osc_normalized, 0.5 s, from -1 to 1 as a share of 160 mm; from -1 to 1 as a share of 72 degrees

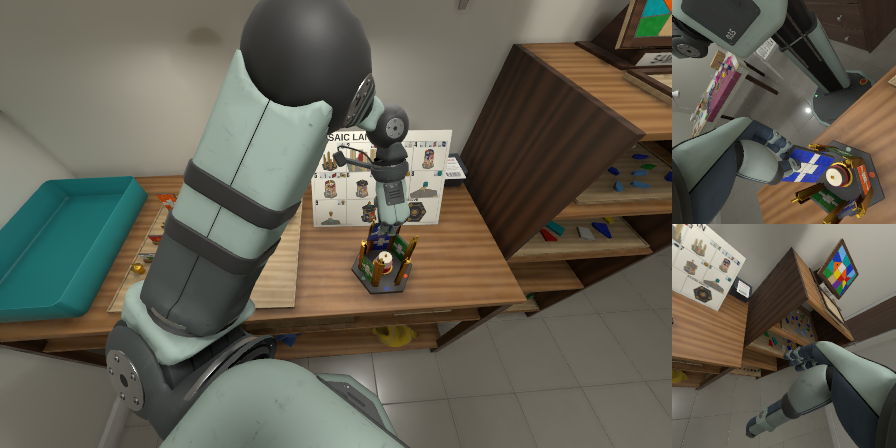R 404 -253 422, 1 0 -100, 100 0 1, 81, tips 13 -10 103, 18 89 104, 3 90 105, -11 90 102. L 437 131 260, 20 7 -98, 69 69 19, 1, tips 13 -31 104, 20 -45 105, 6 -44 105, -8 -35 47. Base. Head 33 53. Camera 116 39 684, 51 33 -80, 55 -84 0

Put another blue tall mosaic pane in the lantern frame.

[0.002, -0.001, -0.001, 0.000, 0.000, 0.000, -1.00, 0.000, 0.000, 0.000, 0.000, 0.000, 0.000, 0.000, 0.000, 0.000, 0.000, 0.000, 0.000, -0.049, -0.264, -0.158, 0.004, -0.006, -0.105, 1.00, 0.000, 0.000, 0.000, 0.000, 0.000, 0.000, 0.000, 0.000, 0.000, 0.000, 0.000, 0.000, 0.000, 0.000, 0.000, 0.000, 0.000]
